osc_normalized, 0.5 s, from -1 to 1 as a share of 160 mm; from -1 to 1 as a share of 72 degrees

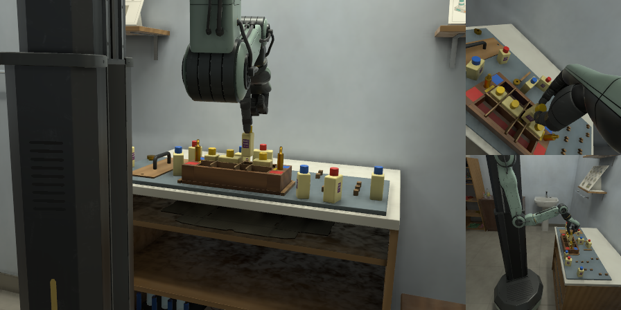R 160 498 173, 1 0 -100, 18 98 0, 7, tips 19 37 148, 21 71 150, 8 54 76, -14 51 67. Base. Camera 113 -706 327, 1 98 -19, 100 0 3

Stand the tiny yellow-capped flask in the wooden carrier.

[0.003, 0.005, -0.117, 0.001, 0.000, 0.020, 1.00, 0.000, 0.000, 0.000, 0.000, 0.000, 0.000, 0.000, 0.000, 0.000, 0.000, 0.000, 0.000, 0.000, 0.000, 0.000]
